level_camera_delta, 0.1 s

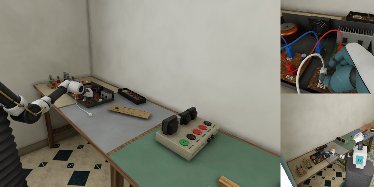R -407 474 1115, -40 79 46, 69 -7 72, 0, tips 19 40 123, 16 59 126, 7 45 63, -10 43 56, -22 41 51. Base. Camera 522, 2 35 94, 100 -5 0

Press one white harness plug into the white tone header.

R497519497497500500500t501535480i509459476m500500500r500500500l500500500 B500500500
